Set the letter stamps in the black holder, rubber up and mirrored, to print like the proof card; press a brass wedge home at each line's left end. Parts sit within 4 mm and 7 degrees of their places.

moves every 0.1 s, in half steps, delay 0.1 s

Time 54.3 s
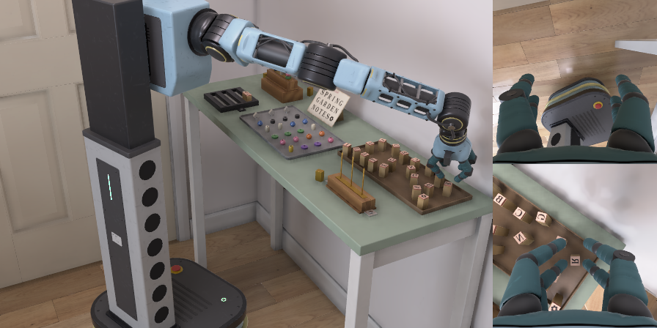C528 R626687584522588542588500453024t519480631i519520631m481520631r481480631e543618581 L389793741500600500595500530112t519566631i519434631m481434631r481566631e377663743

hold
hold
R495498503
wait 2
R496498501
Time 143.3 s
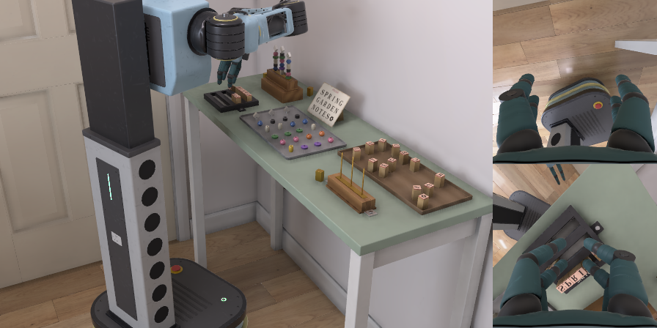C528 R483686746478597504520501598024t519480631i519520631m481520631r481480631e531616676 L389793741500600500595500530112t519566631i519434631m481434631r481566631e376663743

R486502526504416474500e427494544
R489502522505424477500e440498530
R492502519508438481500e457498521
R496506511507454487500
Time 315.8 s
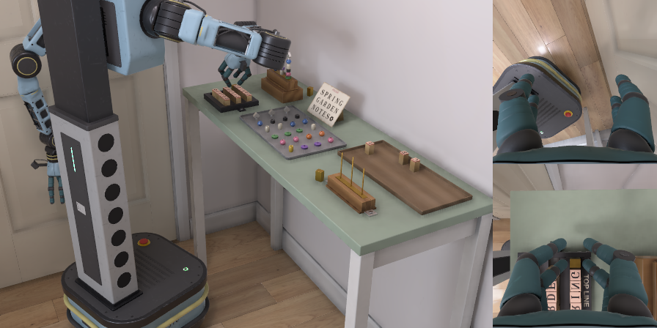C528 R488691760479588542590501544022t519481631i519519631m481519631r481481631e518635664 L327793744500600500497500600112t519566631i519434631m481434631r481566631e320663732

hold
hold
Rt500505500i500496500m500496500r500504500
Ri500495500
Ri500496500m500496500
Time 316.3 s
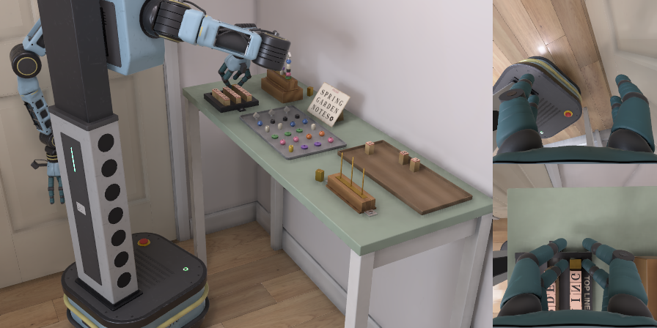C528 R487693760479588542590501544020t519482631i519518631m481518631r481482631e518635664 L327793744500600500497500600112t519566631i519434631m481434631r481566631e320663732

Rt500504498i500493497m500492497r500507498
Rt500509495i500485493m500484493r500515493
Rt500510495i500484492m500481492r500517492
Rt500506497i500489495m500484493r500515493
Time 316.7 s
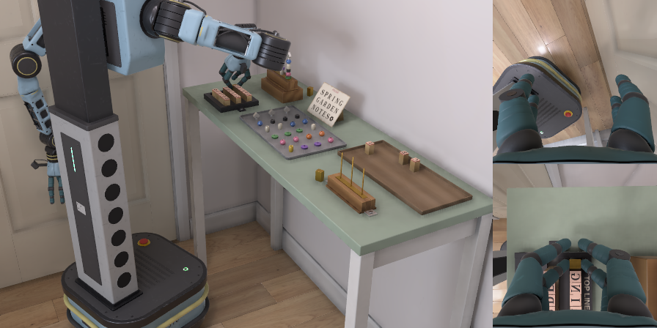C528 R487693760479588542590501544005t519489629i519510629m481515631r481486630e518636664 L327793744500600500497500600112t519566631i519434631m481434631r481566631e320663732

Rt500500501i500499500m500488495r500511496
Rt500494502i500508503m500498499r500501499
Rt500494502i500508503
R498496500t500497501i500504502m500495498r500504499
R498494500t500504499i500494498m500487496r500511496
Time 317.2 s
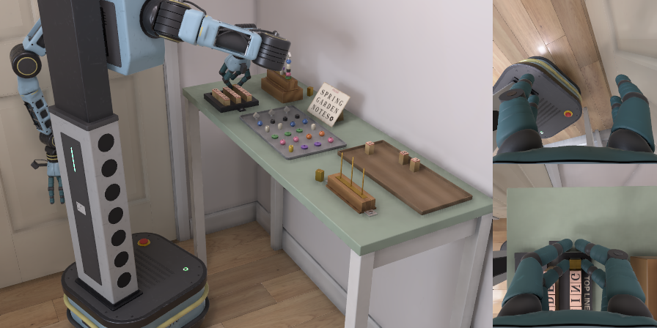C528 R487693760479588542590500544005t519488629i519509628m481516631r481485630e518636664 L327793744500600500497500600112t519566631i519434631m481434631r481566631e320663732

Rt500511495i500484492m500479490r500520491
R498494500t500513494i500481490m500475488r500524488
Rt500508496i500489494m500478489r500521490
Rt500501500i500498499m500486494r500512495
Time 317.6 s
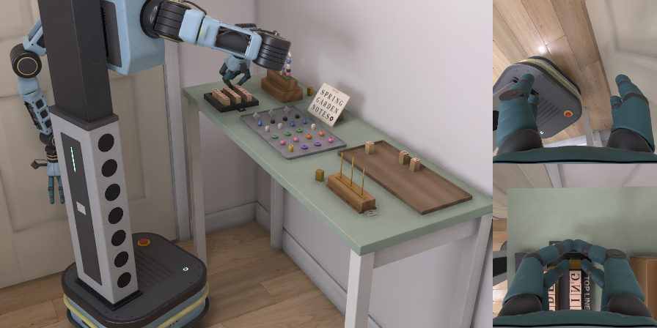C528 R487693760479588542590501544000t519492627i519504626m481515630r481486630e518635664 L327793744500600500497500600112t519566631i519434631m481434631r481566631e320663732

Rt500494503i500508503m500496499r500502499
Rt500493502i500510503m500498499r500501499
Rt500494502m500498499r500501500
R498498498t500496501i500506502m500499499r500501500
Rt500494501i500508502m500503500r500496500
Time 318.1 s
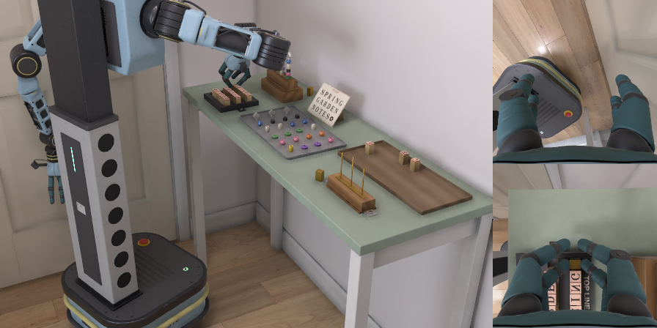C528 R487692760479588542590500544011t519486630i519512629m481516631r481485630e518635664 L327793744500600500497500600112t519566631i519434631m481434631r481566631e320663732

Ri500507502m500504501r500495501
hold
Rm500502500
Rr500499500
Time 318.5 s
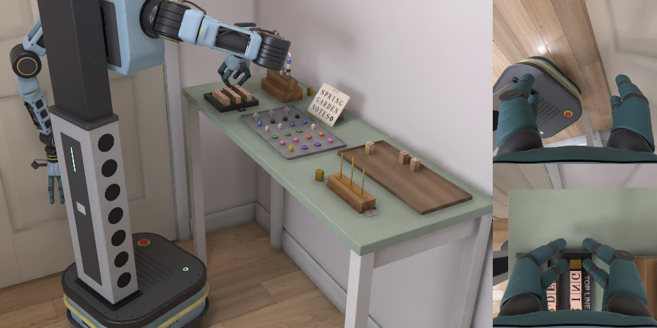C528 R487692760479588542590500544023t519480631i519519631m481520631r481480631e518635664 L327793744500600500497500600112t519566631i519434631m481434631r481566631e320663732

hold
R500488498
R500466498
R503438488500496500500
R508414471500490500500
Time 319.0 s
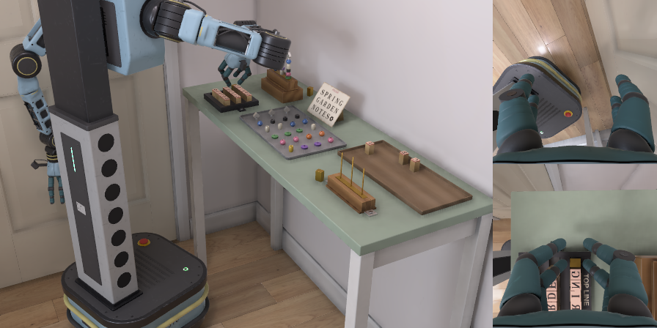C528 R487689760479588542590500544023t519480631i519520631m481520631r481480631e518635663 L327793744500600500497500600112t519566631i519434631m481434631r481566631e320663732

R521408441500478500500
R533414405498464500500
R543432376498454498500
R549452357497446497500
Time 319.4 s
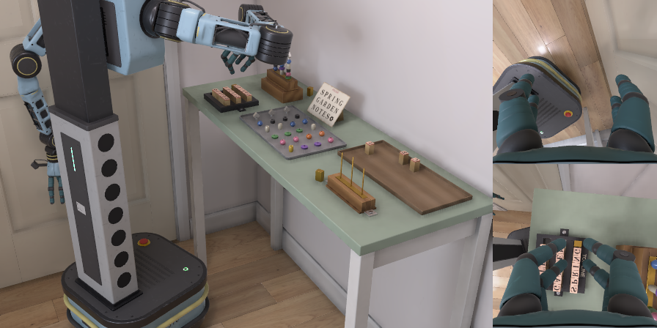C528 R491674749474589539583500556023t519480631i519520631m481520631r481480631e519628655 L327793744500600500497500600112t519566631i519434631m481434631r481566631e321663732

R551470349496444499500
R552484345496442499500
R552492345496442499500
R554496346496440499500
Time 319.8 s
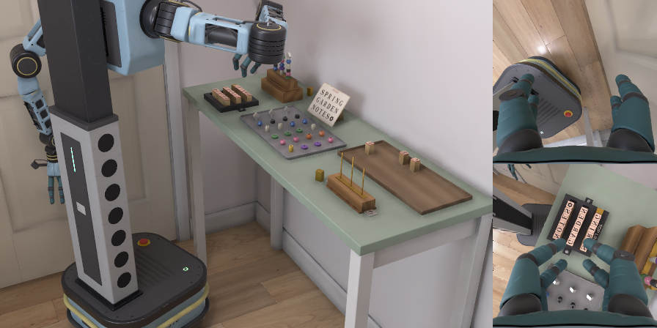C528 R500669723465589528561499579024t519480631i519520631m481520631r481480631e514620634 L327793744500600500496500600112t519566631i519434631m481434631r481566631e320663732

R554498344496440499500
R554500344496442499500
R555500342497442497500
R555500342497442497500e450474448
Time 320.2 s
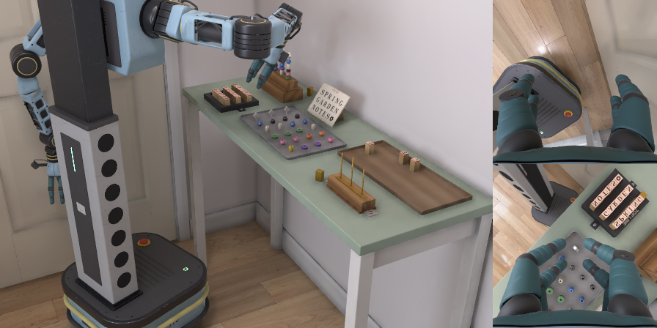C528 R509669697459590514531499595024t519480631i519520631m481520631r481480631e505613620 L327793744500600500497500600112t519566631i519434631m481434631r481566631e320663732

R557500342497440497500
R557500342497442497500
R557500342497442497500
R557500342497442497500
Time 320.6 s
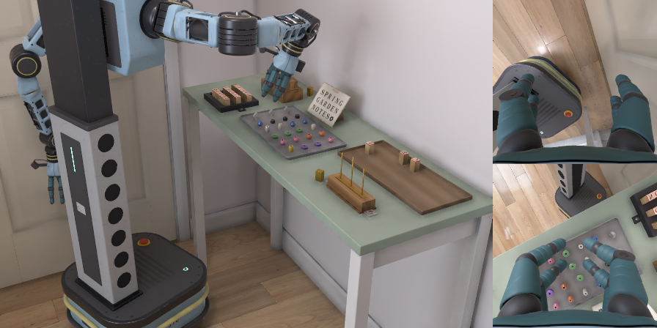C528 R519669669458591500497498600024t519480631i519520631m481520631r481480631e496608611 L327793744500600500496500600112t519566631i519434631m481434631r481566631e320663732

R557500342497442495500
R558500343497442495500
R558500343497440495500
R558500343498440498500e476492487
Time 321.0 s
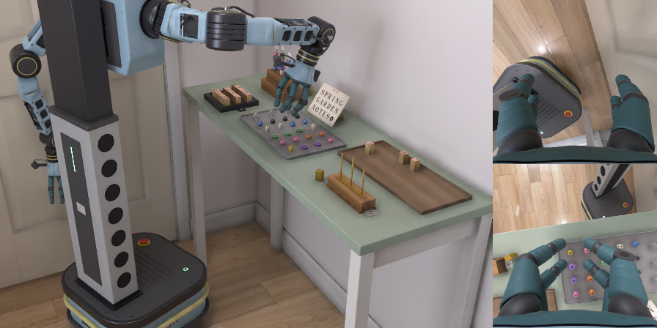C528 R529669642463592487464499593024t519480631i519520631m481520631r481480631e489604607 L327793744500600500497500600112t519566631i519434631m481434631r481566631e320663732

R558500343498442498500
R560500343499442496500
R556510353499446496500
R548528371497452495500
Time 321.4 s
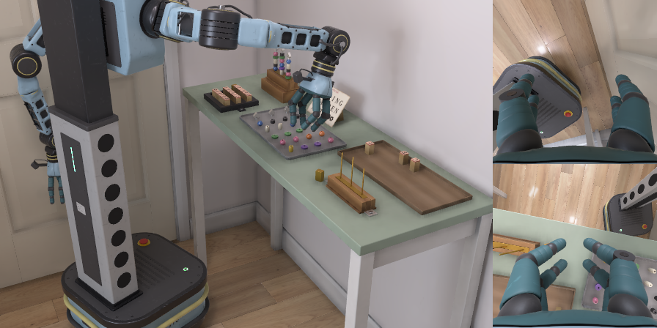C528 R540669615470593477435498576024t519480631i519520631m481520631r481480631e485603605 L327793744500600500497500600112t519566631i519434631m481434631r481566631e321663732

R534556407497464497500
R519584449497478497500
R508592481
R501582494
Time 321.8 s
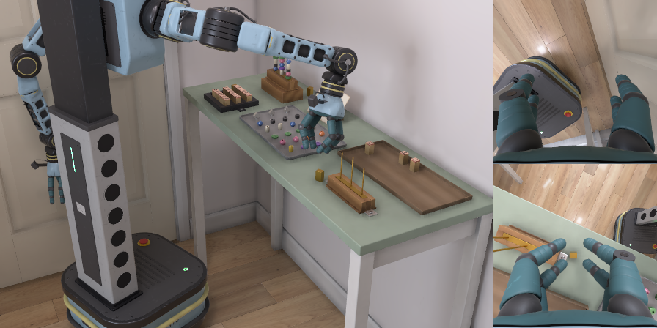C528 R545680600475593472422499562024t519480631i519520631m481520631r481480631e487603606 L327793743500600500497500600112t519566631i519434631m481434631r481566631e321663732

R500556500
hold
hold
hold
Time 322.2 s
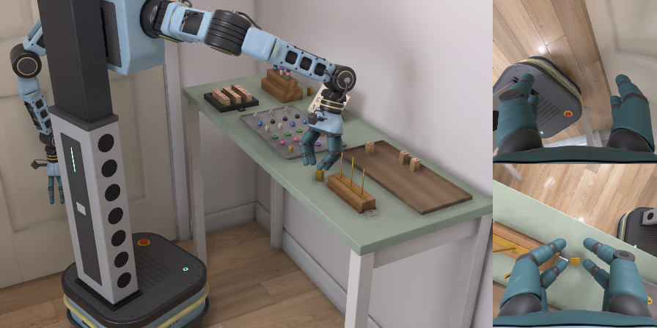C528 R546689600476593471421500562024t519480631i519520631m481520631r481480631e490606607 L327793744500600500497500600112t519566631i519434631m481434631r481566631e321663732

R500500502
hold
R500502502
R500506502500502500500
R499514504500504498500
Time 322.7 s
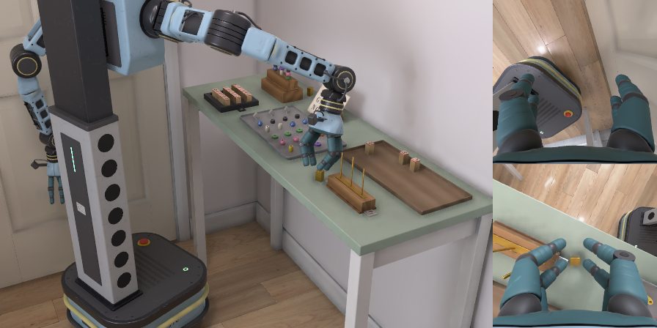C528 R546689600477593471421500562024t519480631i519520631m481520631r481480631e490606607 L327793744500600500497500600112t519566631i519434631m481434631r481566631e321663732

R499522504
R500524502
R500520502
R500512502
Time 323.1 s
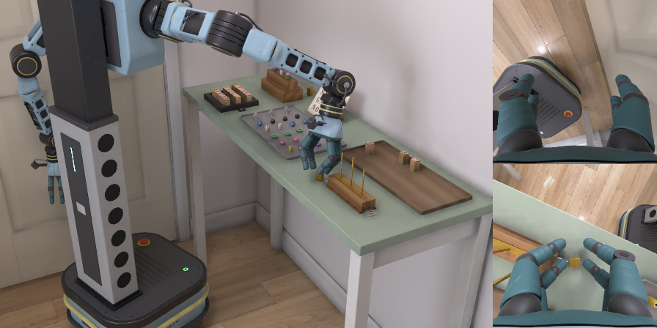C528 R546693600477593471422500563024t519480631i519520631m481520631r481480631e491606608 L327793744500600500497500600112t519566631i519434631m481434631r481566631e321663732

R500506502
hold
hold
Rt500504500i500495500m500496500r500505500
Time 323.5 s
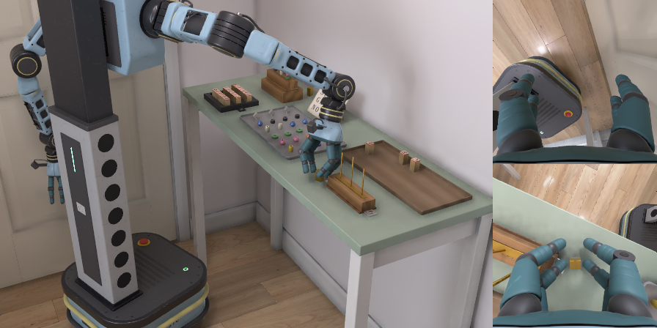C528 R546695600477593471422500563024t519480631i519520631m481520631r481480631e492607608 L327793744500600500497500600112t519566631i519434631m481434631r481566631e321663732

hold
Rt500504500i500495500m500496500r500505500
Rt500504500i500496500m500496500r500504500
Rt500501500i500496499m500497499r500504499
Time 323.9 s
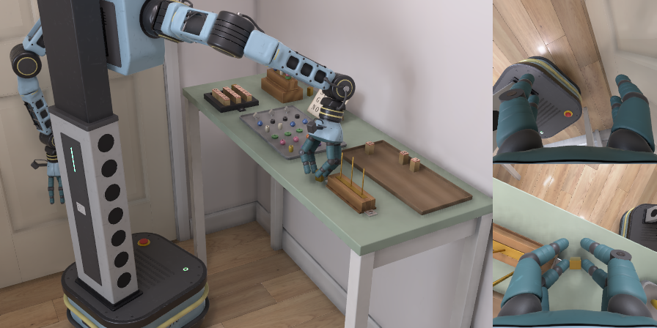C528 R546695600477593471422500563015t519484631i519515631m481517631r481484631e492607608 L327793744500600500497500600112t519566631i519434631m481434631r481566631e321663732

Rt500504498i500491496m500491496r500509496
Rt500508496i500486493m500484493r500516493
Rt500510496i500485493m500482492r500518492
Rt500507497
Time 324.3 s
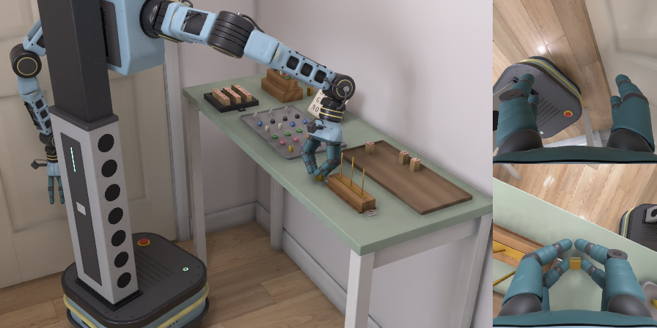C528 R546695600477593471422500563000t519491628i519505627m481515630r481486631e492607608 L327793744500600500497500600112t519566631i519434631m481434631r481566631e321663732

Rt500502500i500497499m500486495r500514494
Rt500495502i500507503m500496499r500504499
Rt500494502m500497499r500503499
Rm500497499
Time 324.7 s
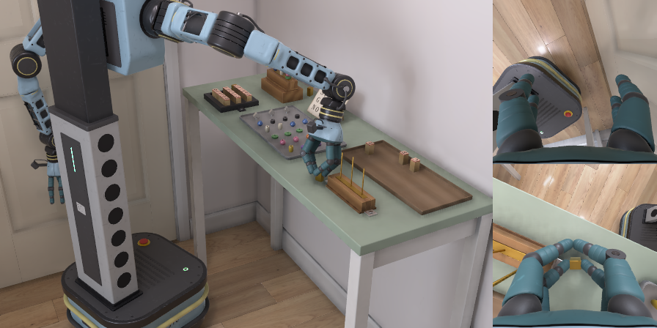C528 R546695600477593471422500563000t519489629i519506628m481516631r481486631e492607608 L327793744500600500497500600112t519566631i519434631m481434631r481566631e321663732

Rt500502499i500497499m500490496r500510496
R500494502t500508497i500489495m500483493r500517493
R500486502t500509496i500487494m500482492r500518492
R500474502i500491495
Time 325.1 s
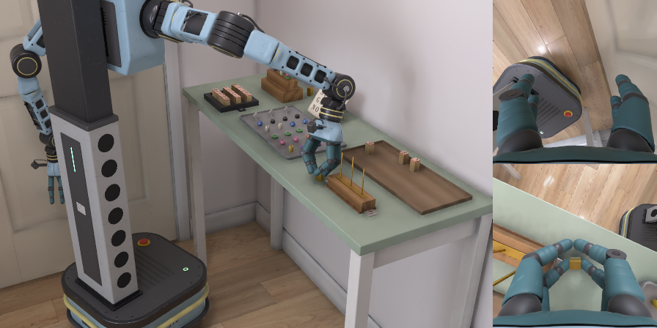C528 R546694600477593471422500563000t519491628i519504627m481515630r481486631e492607608 L327793744500600500497500600112t519566631i519434631m481434631r481566631e321663732

R498460502t500502499i500497498m500486494r500514494
R498452502t500495502i500507503m500496499r500504499
R500452502t500494502i500508503m500497499r500503499e486496491
R500462502m500497499r500503499
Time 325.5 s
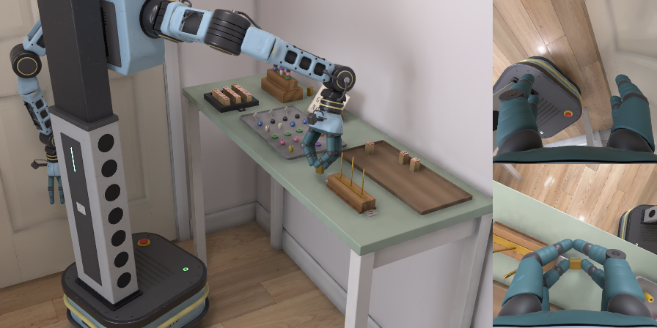C528 R546688600477593471422500563000t519489629i519506628m481516630r481486631e490605607 L327793744500600500497500600112t519566631i519434631m481434631r481566631e321663732

R500478502500500502500t500502500i500497499m500490497r500510496
Rt500509497i500488495m500483493r500517493
Rt500509496i500487493m500482492r500518491
Rt500506497i500491495r500518492
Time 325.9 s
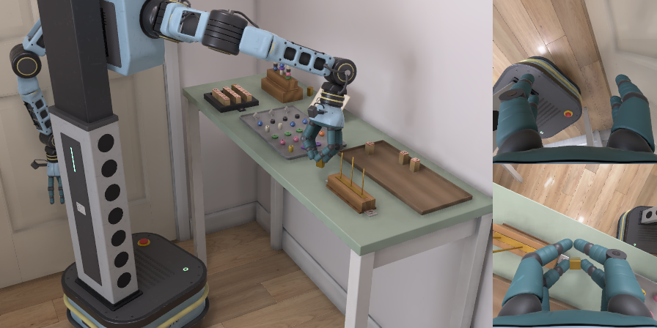C528 R546684600477593471422500563000t519491628i519504627m481515630r481486631e488605606 L327793743500600500497500600112t519566631i519434631m481434631r481566631e321663732

Rt500501499i500497498m500486494r500514494
Rt500494502i500508503m500496499r500503499
Ri500509503m500497499r500502499
R497498505t500496502i500506503m500496499r500504499
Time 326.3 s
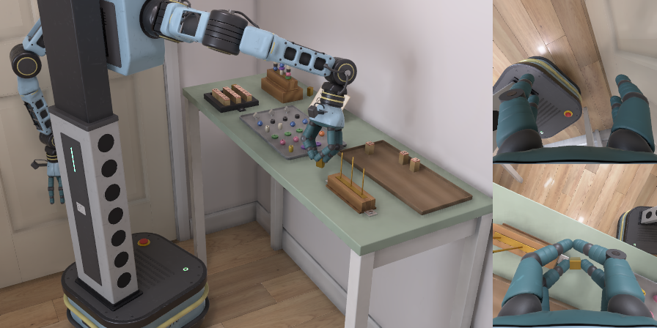C528 R546684600476593471422500563001t519489629i519506627m481515631r481485631e488605606 L327793744500600500497500600112t519566631i519434631m481434631r481566631e321663732

Rt500504499i500495498m500488495r500512495
Rt500510496i500486494m500482492r500519491
Ri500487494r500518492
Rt500505498i500492496
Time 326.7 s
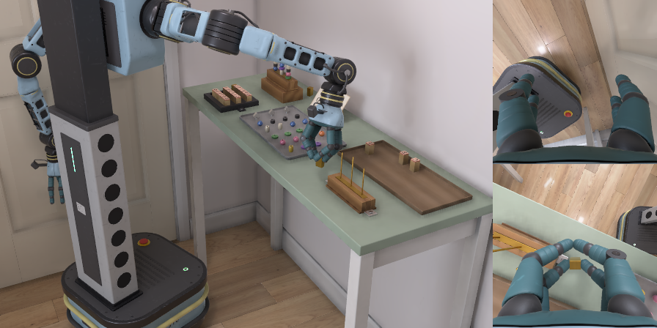C528 R546684601476593471422500563000t519492628i519504627m481515630r481486630e488605606 L327793744500600500497500600112t519566631i519434631m481434631r481566631e321663732

Rt500499500i500500501m500489496r500511496
R500496502t500494502i500508503m500498499r500503499
R500480502t500494502
R500458502t500497502i500505502m500496499r500505499
R500424502t500504498i500494497m500488495r500512495
R497400505t500510496i500487494m500481492r500518492
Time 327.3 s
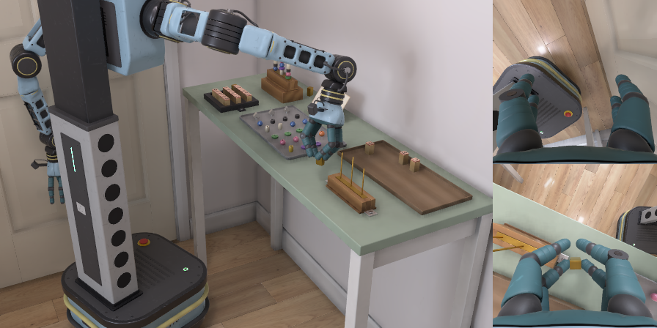C528 R546682601477593471422500563008t519486630i519510629m481516631r481485631e488604606 L327793743500600500496500600112t519566631i519434631m481434631r481566631e321663732

R485404534500512500500
R466426570500526500500t500505498
R448458607500540500500t500499501i500499500m500489496r500511496
R436480634500550502500t500494502i500508503m500498499r500502499
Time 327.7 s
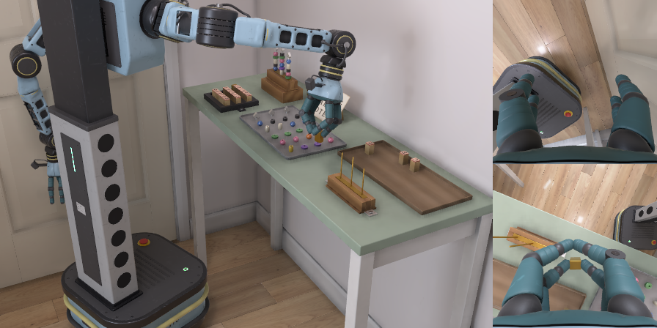C528 R543667605476593472426501567000t519492628i519504627m481515630r481486630e484601604 L327793744500600500497500600112t519566631i519434631m481434631r481566631e321663732

R431494649502556502500t500494502e500510498
R428498654502558502500t500497501i500505502m500495499r500504498e510514502
R430498655502558502500t500504499i500494498m500488496r500512496e515514505
R428498654502558502500t500510496i500487494m500481492r500518492e521514509
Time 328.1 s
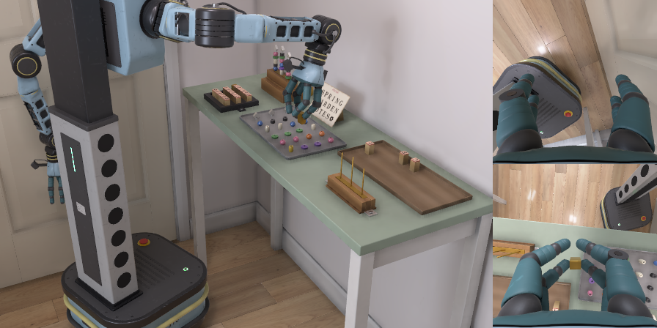C528 R532664629469593480449502586008t519486630i519510629m481516630r481485630e483602604 L327793744500600500497500600112t519566631i519434631m481434631r481566631e321663732

R430500655503558503500m500482492r500518492
R429500657504558501500t500505498
R429500657504558501500t500499501i500500499m500490496r500511496
R429498657502558500500t500494502i500508503m500498499r500503499
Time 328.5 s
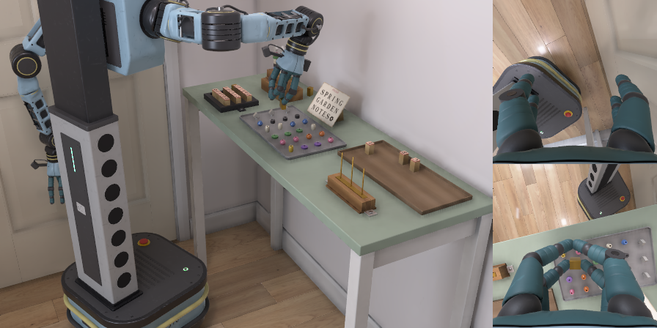C528 R521664655465593492481502598000t519492628i519504627m481515630r481486630e487604606 L327793744500600500496500600112t519566631i519434631m481434631r481566631e320663732

R430498655503558503500t500494502
R430498655503558503500t500497501i500504502m500495499r500504499
R432500655503558503500t500504499i500494498m500487496r500512496
R432500655502558500500t500510496i500487494m500481492r500518492
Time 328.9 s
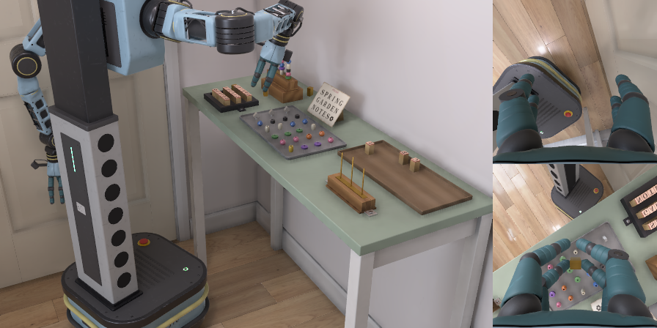C528 R509664682465594504514502599008t519486630i519510629m481516630r481485631e496607611 L327793744500600500497500600112t519566631i519434631m481434631r481566631e321663732

R432498655504558501500
R432498655504558501500t500505498
R432500655504558501500t500499501i500499500m500490496r500511496
R432504655504558501500t500494502i500508503m500498499r500503499e564548622
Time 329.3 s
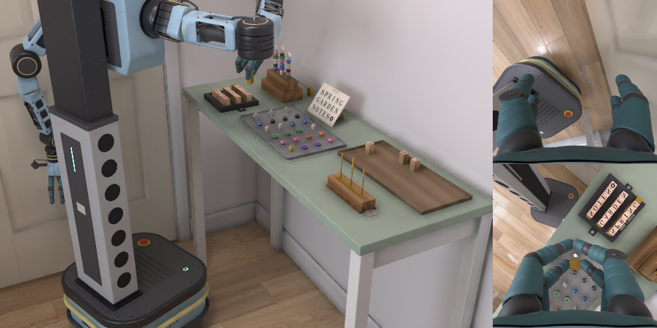C528 R498664708468594515546502589000t519492628i519504627m481515630r481486630e508615624 L327793744500600500497500600112t519566631i519434631m481434631r481566631e321663732

R434512654504558501500t500494502e552546636
R435520652502556500500t500497501i500505502m500495499r500504499e542540646
R436538646502554500500t500504498i500494497m500487495r500512495
R440556636502552498500t500510496i500487494m500481492r500518492
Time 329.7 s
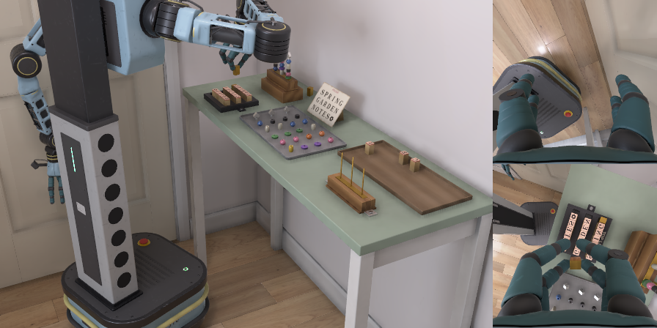C528 R487666734475594524573502569008t519486630i519510629m481516631r481485631e518623647 L327793744500600500497500600112t519566631i519434631m481434631r481566631e321663732

R450576608504542499500
R463588576504530499500t500505498
R479586540504518499500t500499501i500499500m500490496r500511496
R490572516t500494502i500508503m500498499r500503499
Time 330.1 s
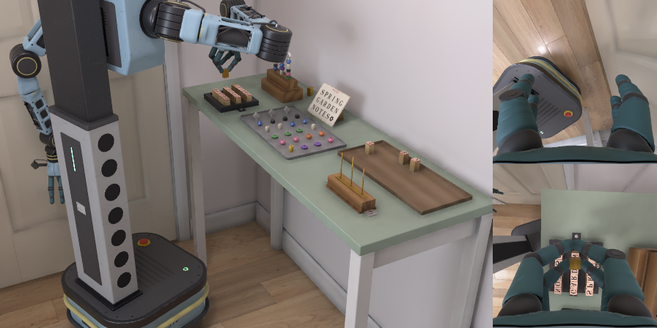C528 R479678754482594530588501548000t519492628i519504627m481515630r481486631e519631668 L327793744500600500497500600112t519566631i519434631m481434631r481566631e320663731

R495546503t500494502
Rt500497501i500505502m500496499r500505498
R498508500t500504498i500494497m500487495r500512495
R498502500t500509496i500487494m500481492r500518492
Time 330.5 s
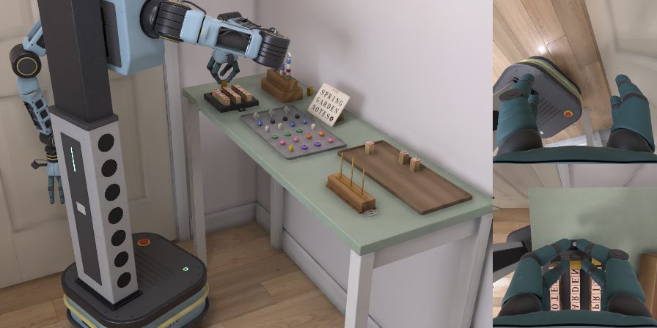C528 R478687757484594531589501545008t519486630i519510629m481516631r481485631e517636669 L327793744500600500497500600112t519566631i519434631m481434631r481566631e320663731

hold
Rt500505498
Rt500500501i500500501m500489496r500511496
Rt500495502i500508503m500498499r500503499
R499498496t500495502
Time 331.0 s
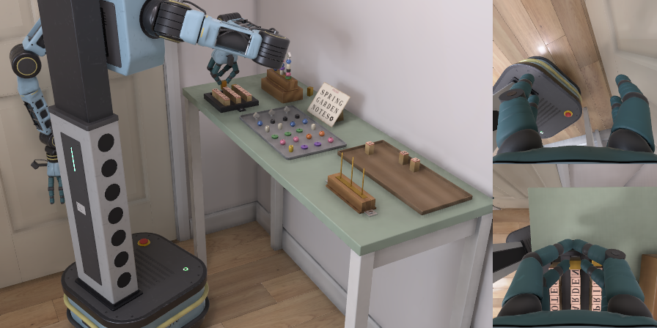C528 R478688757484593532589500545000t519491628i519504627m481515630r481486631e517636669 L327793744500600500497500600112t519566631i519434631m481434631r481566631e320663731

Rt500497501i500505501m500496498r500505498
Rt500504498i500494497m500487495r500512495
R500500498t500509496i500487494m500481492r500518492
Rt500508497
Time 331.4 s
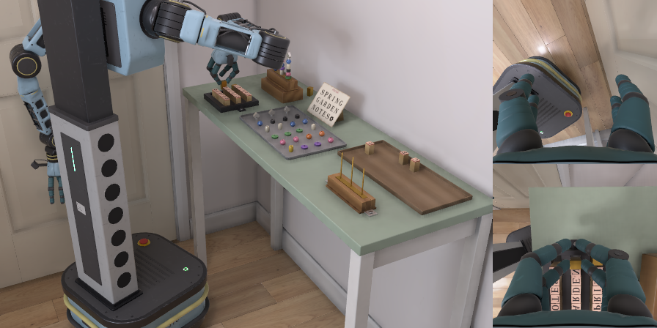C528 R478688756484593532589500545002t519489629i519507628m481515630r481486630e517636669 L327793744500600500497500600112t519566631i519434631m481434631r481566631e320663731

hold
Rt500499501i500501501m500490497r500510496
R500502498t500494502i500508503m500498499r500503499
R500508498498496498500t500494502
R501514496497494497500t500497501i500504502m500495499r500504499
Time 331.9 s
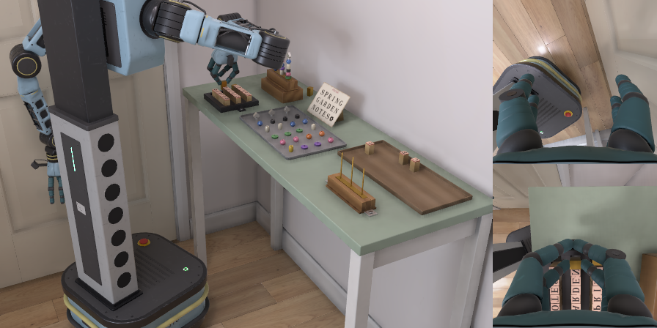C528 R478688756484593532589500545000t519490629i519505627m481516630r481486630e517636669 L327793744500600500497500600112t519566631i519434631m481434631r481566631e320663731

R500518498t500504499i500494498m500487496r500512496
R500516498t500510496i500487494m500481492r500518492
R500514500
R500512500t500505498
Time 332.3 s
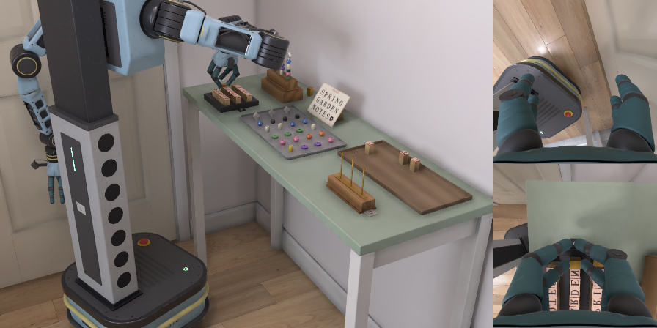C528 R478691756484594530588500547000t519491628i519505627m481515631r481486631e517637669 L327793744500600500497500600112t519566631i519434631m481434631r481566631e320663731

R498510500t500499501i500499500m500490496r500511496
Rt500494502i500508503m500498499r500503499
hold
Rt500497501i500505502m500495499r500504499
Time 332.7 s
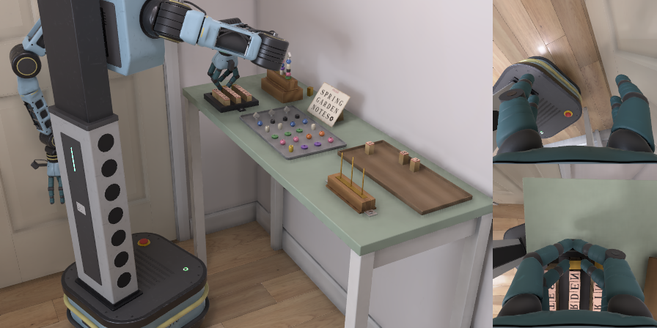C528 R478693756484594530588500547000t519490629i519505627m481516630r481486631e517638670 L327793744500600500497500600112t519566631i519434631m481434631r481566631e320663731

Rt500504498i500494497m500487495r500512495
Rt500509496i500487494m500481492r500518492
hold
Rt500495503i500510504m500500501r500499500
